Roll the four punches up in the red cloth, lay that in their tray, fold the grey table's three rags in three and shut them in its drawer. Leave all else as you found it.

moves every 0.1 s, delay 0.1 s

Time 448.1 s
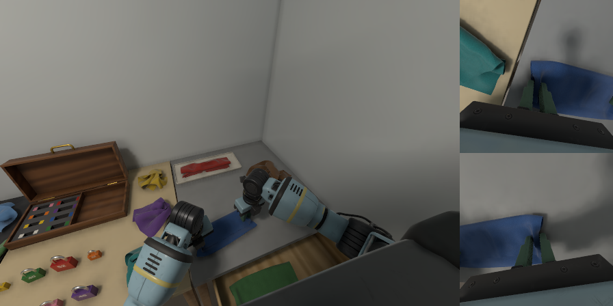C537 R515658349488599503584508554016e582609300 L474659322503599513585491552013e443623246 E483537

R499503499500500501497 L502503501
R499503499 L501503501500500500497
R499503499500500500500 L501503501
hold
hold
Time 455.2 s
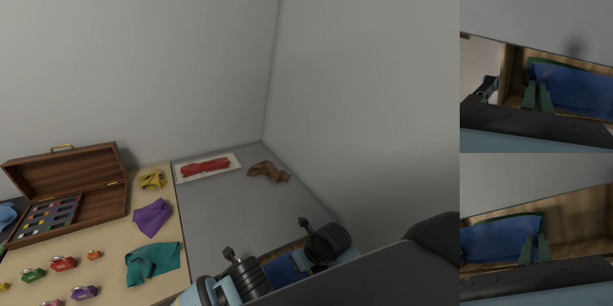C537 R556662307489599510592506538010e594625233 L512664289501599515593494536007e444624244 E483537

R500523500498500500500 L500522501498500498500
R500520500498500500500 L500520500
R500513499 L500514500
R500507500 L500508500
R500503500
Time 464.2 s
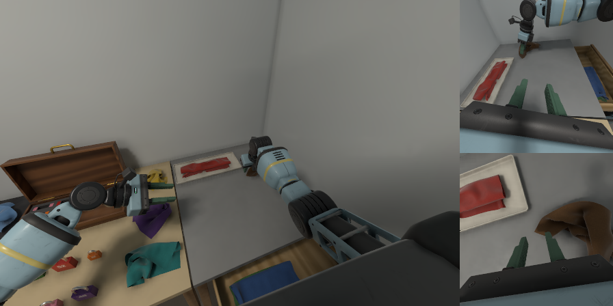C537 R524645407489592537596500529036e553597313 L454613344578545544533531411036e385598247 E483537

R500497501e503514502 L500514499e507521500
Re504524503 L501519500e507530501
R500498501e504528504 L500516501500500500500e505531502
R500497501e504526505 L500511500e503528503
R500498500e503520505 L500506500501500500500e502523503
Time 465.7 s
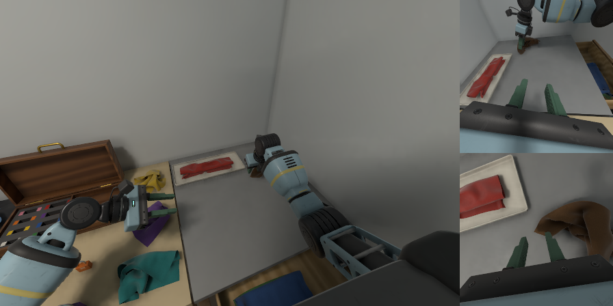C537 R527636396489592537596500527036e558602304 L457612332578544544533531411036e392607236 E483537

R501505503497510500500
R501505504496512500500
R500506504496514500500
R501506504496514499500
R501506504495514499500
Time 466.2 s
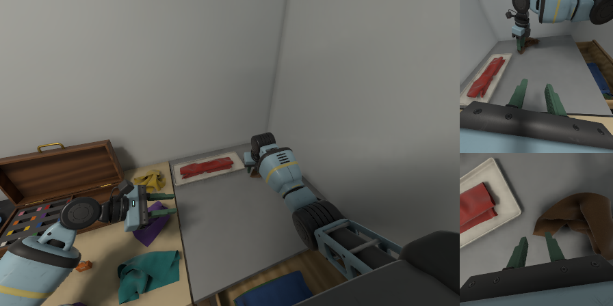C537 R528639398496594533600502507036e554599307 L457612332578544544533531411036e392607236 E483537

R501506504495515500500
R501506503496515500500
R501506503496514500500
R500506504496513500500
R501508503497510500500
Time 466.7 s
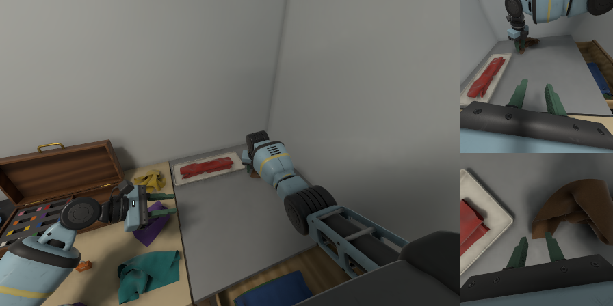C537 R528642400504597524598501480036e548590312 L457612332578544544533531411036e392607236 E483537

R501510501498507500500
R500512500
R500510501500501500500
R500508500
R500503500
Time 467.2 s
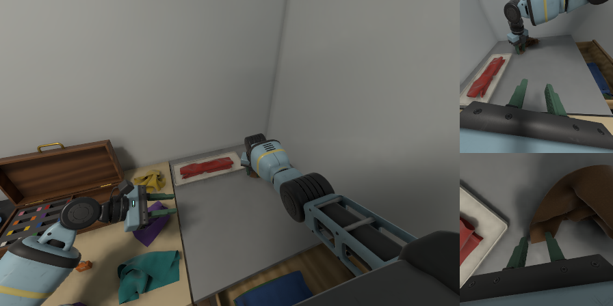C537 R528647401506598521596500471036e545582315 L457612332578544544533531411036e392607236 E483537

R500502500
hold
hold
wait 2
R500501500
R500503501
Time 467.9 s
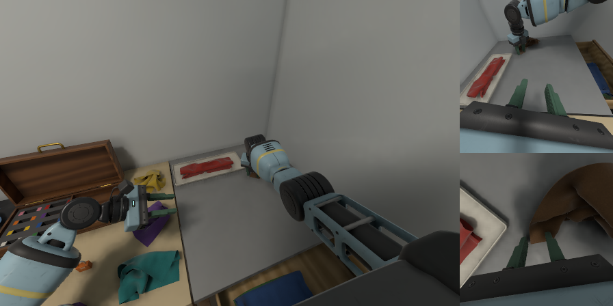C537 R528648401506597522596500472036e545582315 L457612332578544544533531411036e392607236 E483537

R500503501
R501504500
hold
hold
R500504500
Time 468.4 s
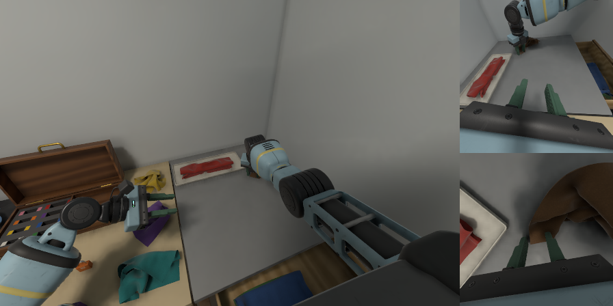C537 R528648401506597522596500472036e544580316 L457613332578544544533531411036e392607237 E483537

hold
hold
R501504500500500500497
hold
R501504499500500500497
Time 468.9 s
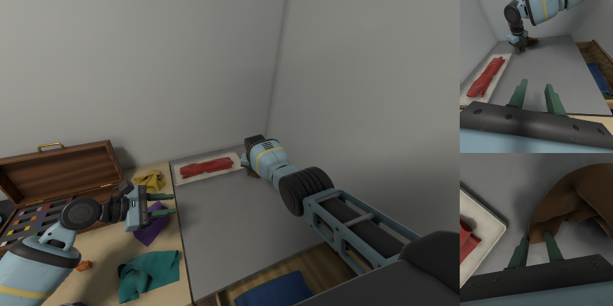C537 R528648401507597522596500472033e544579316 L457613332578544544533531411036e392607237 E483537

R502504499
R502504499500500501497
R502504499
R502504499499500500497
R503504499
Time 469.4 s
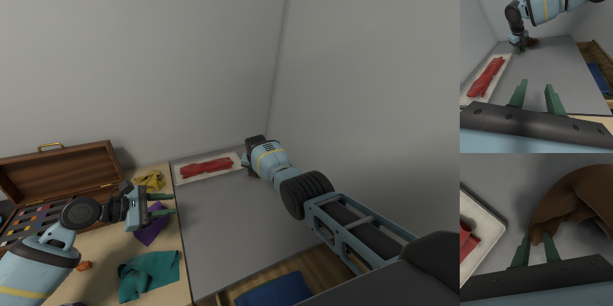C537 R529648401506597522596500472024e545581316 L457612332578544544533531411036e392607237 E483537

R502504499500500500497
R503504499
R503504499500500501497
hold
R502504499500500500497
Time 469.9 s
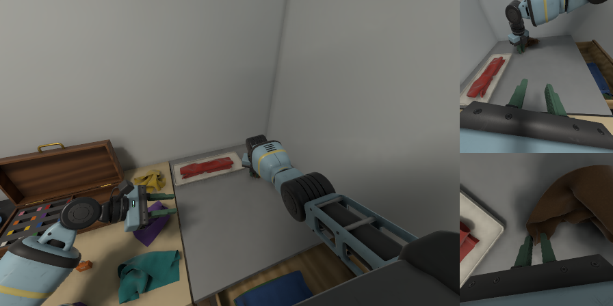C537 R530648401506597522596500472017e545582315 L457612332578544544533531411036e392607237 E483537

R503504498
R503504498499500500497
R503505499
R502505499500500500497
R502504499
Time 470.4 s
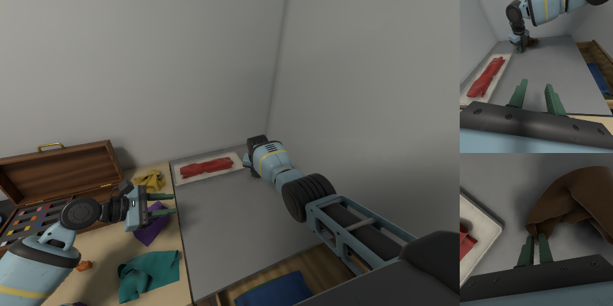C537 R531648401506598521596500472007e546583315 L457612332578544544533531411036e392607237 E483537

R502505498500501500497
R503505498
R503505498499500500500
hold
R502504499
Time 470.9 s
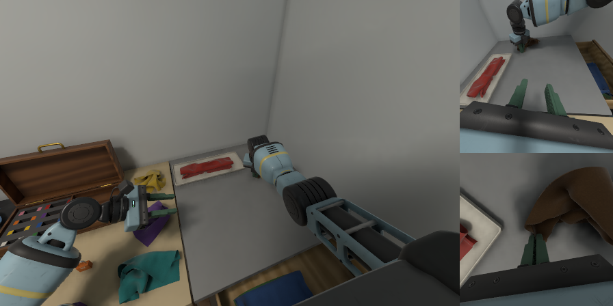C537 R531648400506597522596500471003e547585314 L457612332578544544533531411036e392607237 E483537

hold
hold
R502504499500500500497
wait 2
R502504499499500499504
hold
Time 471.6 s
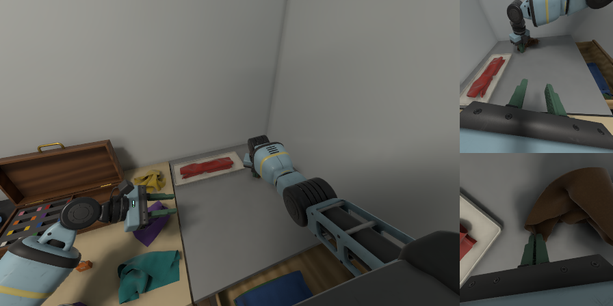C537 R531648400506597522596501472002e547585314 L457612332578544544533531411036e392607236 E483537

hold
R501502498500500500500 L500500500
R501498497501499500500 L500498500
R501489495504497499500 L500496501501501499500
R501478493506495499500 L500494501
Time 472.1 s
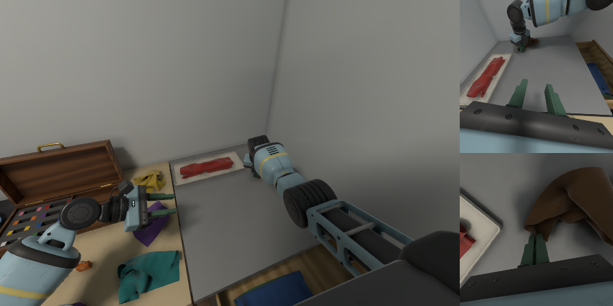C537 R531648400506597522596500472002e548587313 L457612332578544544533531411036e392607236 E483537

R500473490507493498500 L500494501501501498500
R498470488508492498500 L500494501
R497471486509492499500 L500496501501500499500
R496471485510492499500 L500496501501500499500
R496471484510492499500 L500497500
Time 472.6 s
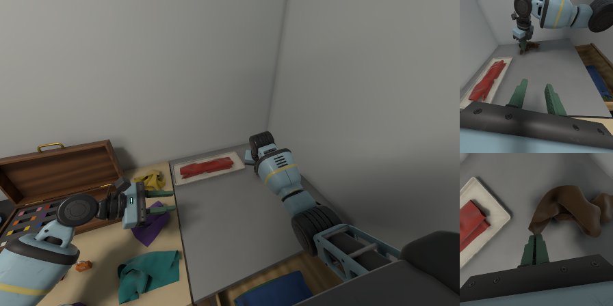C537 R531634394505593537599501484002e554602304 L457609333579542544533532411036e392607237 E483537

R495471485510491500500 L500498500501501499500
R495471485509491500500 L500498500
R495471485509492499500 L500498501500500499500
R494470485510492499500 L500496501500500499500
R494471485509492500500 L500497500
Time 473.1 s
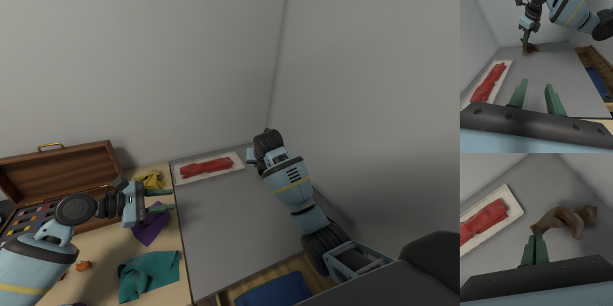C537 R529617386499584554600501500002e560610297 L457608333580540544533532411036e392607237 E483537

R493470487508492501500 L500498500501501499500
R491470488508492501500 L500498501
R489470488508492501500 L500498501
R488469488507493501500 L500497500500500499500
R488469489507493502500 L500498500501500499500
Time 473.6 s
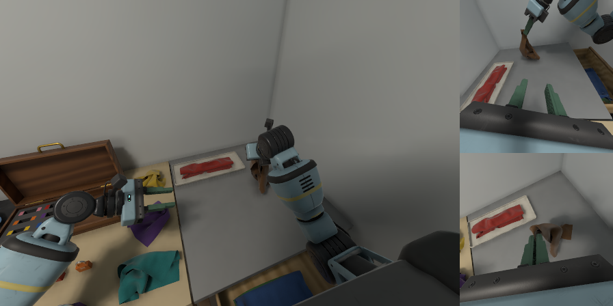C537 R524601378490574566599500515002e562612295 L457606333581538544532533411036e392607238 E483537

R487468489507493502500 L500498500
R488469489507493502500 L500497501
R488469489507492502500 L500497501500501499500
R487469489507492501500 L500498500
R486469489506493502500 L500498500501500499500
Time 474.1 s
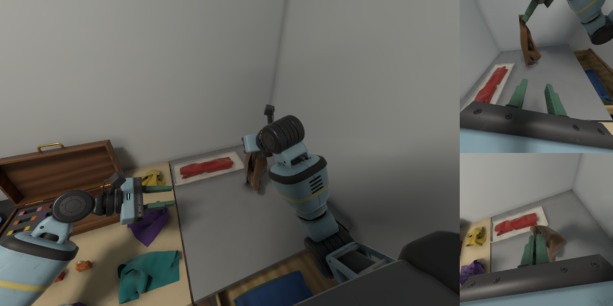C537 R518584372479565573596501528002e561610297 L457604334582537544532533411036e392606238 E483537

R484470490505493502500 L500497501501500499500
R482471491505493502500 L500497501
R480471491505493502500 L500497501501500499500
R480472492505493502500 L500497500
R480472492505493502500 L500497500500501499500
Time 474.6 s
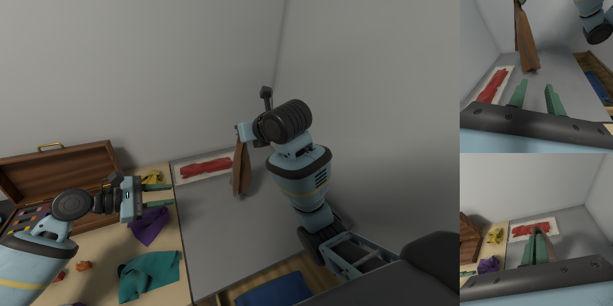C537 R509568367467556576592500540002e556605302 L457603334583535544533534412036e393607238 E483537

R481472491505493503500 L500497500501501499500
R482474492504494503500 L500498501
R484478493503495502500 L500498500
R489484495503496501500 L500498500500500499500
R494491498 L500499500
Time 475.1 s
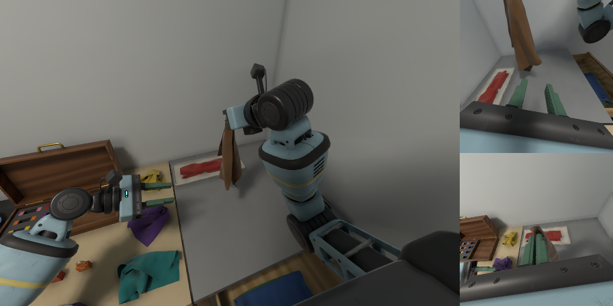C537 R499554362456549576587501550002e550598306 L457601334584533544532534412036e393607239 E483537

hold
R499499500500499500500
hold
hold
hold
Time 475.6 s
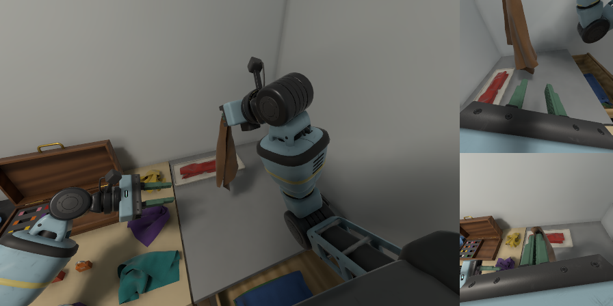C537 R497551362454547575585500552002e549597307 L457601334584532544533534412036e393607239 E483537

hold
hold
hold
hold
hold
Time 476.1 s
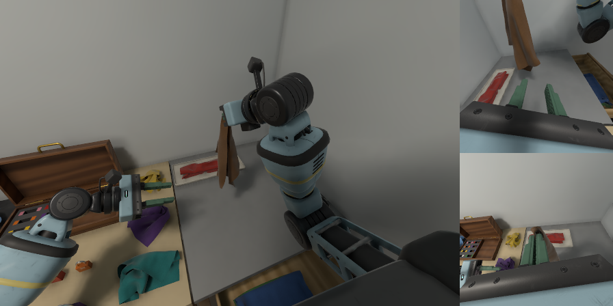C537 R497551362454547575585500552002e549597307 L457601334584532544533534412036e393607239 E483537

hold
hold
hold
hold
hold
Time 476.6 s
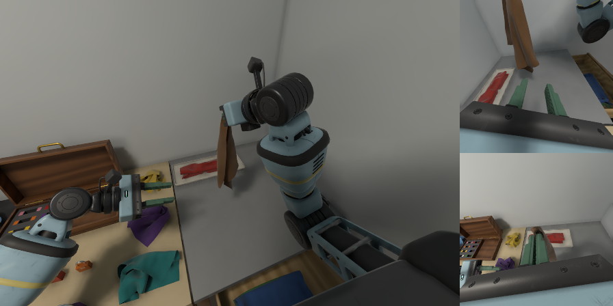C537 R497552362454547575585500552002e549597307 L457601334584532544533534412036e393607239 E483537

hold
hold
R500500499 L500499501500500500494
L501498502499500500500
R499500497 L503496505498500499500
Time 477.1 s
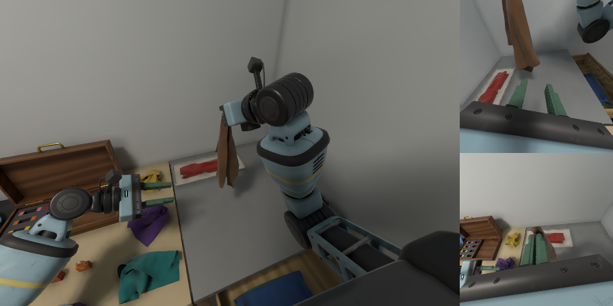C537 R497551361454547575585500552002e549597307 L457601334584532544533534412032e393607239 E483537

R498500495 L505494508497501497500
R497500494 L506492510497501496500
R497501494 L506491511496501496500
R498500493 L506491511496501497500
R498500493 L506490511496501497500
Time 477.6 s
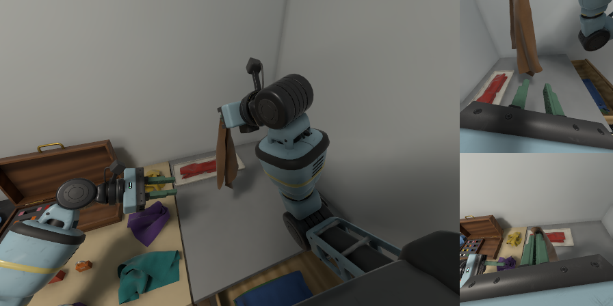C537 R496552359454547575585500552002e548598307 L460598338586530541533527410030e396605244 E483537

R497500493 L506490511496500496500
R497500493 L506491511496500496500
R497500493 L506491512496501497500
R497500493 L506491512496501497500
R497500493 L506490512496500496500
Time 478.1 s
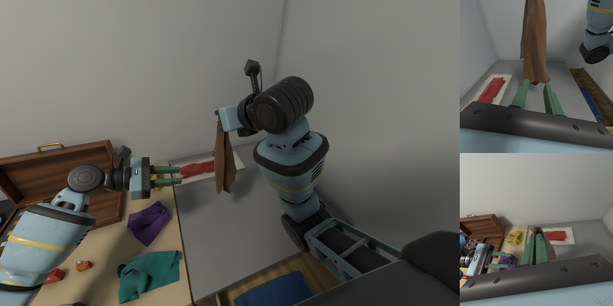C537 R495552355454547575585500552002e547598306 L463593344589528537533518407030e399602252 E483537

R497499493 L506491511496500496500
R498499493 L506490511496501496500
R498500493 L506491511495501496500
R497501493 L506490512496501497500
R497500494 L506491511496500497500
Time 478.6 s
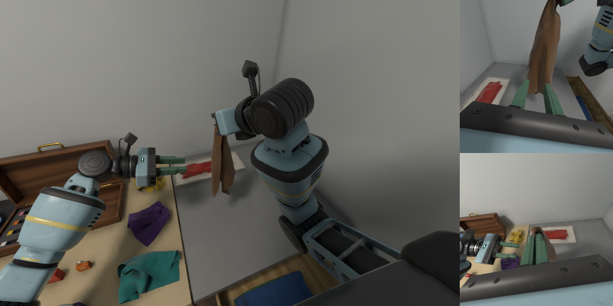C537 R494552351454547575585500552002e545598306 L466588351591524534532508406030e404598259 E483537

R497499494 L505491510496500497500
R498500495 L505493509497501497500
R499500496 L503495506498500498500
L502497504499500499500
R499500499
